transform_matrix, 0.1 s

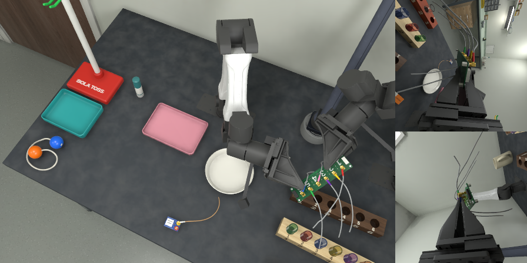R 304 -17 244, -2 98 17, -28 16 -95, 3. L 236 26 271, 85 -35 -39, 22 -42 88, 4. Camera 625 -123 1048, -39 -20 -90, -44 90 -1
right matrix: 0.960 -0.279 -0.019 0.304 0.066 0.161 0.985 -0.017 -0.271 -0.947 0.173 0.244; gripper: 0.003
left matrix: 0.468 0.225 0.855 0.236 0.838 -0.421 -0.348 0.026 0.282 0.879 -0.385 0.271; gripper: 0.004

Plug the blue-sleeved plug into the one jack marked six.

right matrix: 0.962 -0.271 -0.023 0.304 0.071 0.169 0.983 -0.017 -0.263 -0.947 0.182 0.247; gripper: 0.000
left matrix: 0.468 0.212 0.858 0.235 0.836 -0.421 -0.352 0.026 0.287 0.882 -0.374 0.275; gripper: 0.000
